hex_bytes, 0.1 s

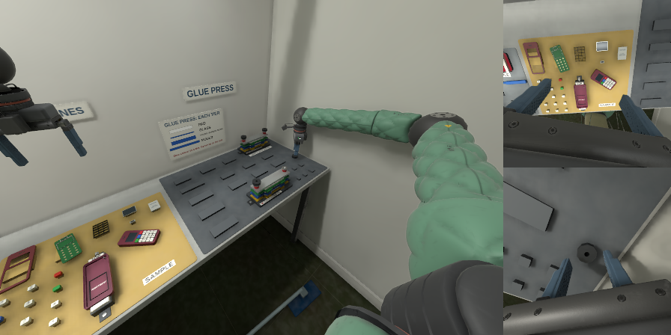R 263 501 866, 0 100 0, 16 0 99, 51. L -511 229 367, 0 100 0, 92 0 38, 110. Base. Camera 551, 0 59 81, 100 0 0

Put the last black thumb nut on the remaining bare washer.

7FD7F784080080080088E800800800800800800000800800800
